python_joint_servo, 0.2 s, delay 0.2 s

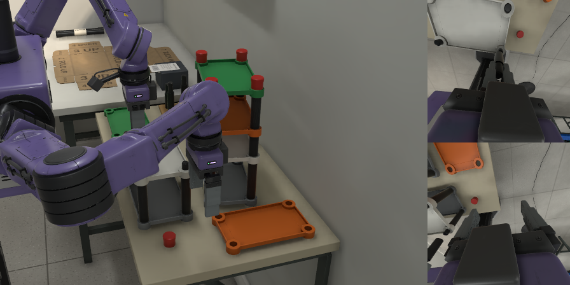R joints 144 74 43 126 70 105 -168, 400 -301 220, 0 0 -100, 0 -100 0, 94. L joints 150 -1 65 107 -10 -74 95, 311 -80 277, 0 1 -100, -5 -100 -1, 17. Torso joints 708. Base. Camera 137 -1114 821, 29 83 -49, 95 -32 1
right.servo_j([2.505, 1.293, 0.752, 2.196, 1.226, 1.839, -2.925])
right.gripper.move(0.094)
left.servo_j([2.617, -0.011, 1.133, 1.862, -0.175, -1.297, 1.653])
left.gripper.move(0.017)
torso.move(0.708)
base.move(0.000, 0.000, 0.000)

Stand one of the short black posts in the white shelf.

right.servo_j([2.505, 1.295, 0.752, 2.196, 1.226, 1.839, -2.926])
left.servo_j([2.612, -0.024, 1.138, 1.857, -0.179, -1.285, 1.653])
left.gripper.move(0.000)
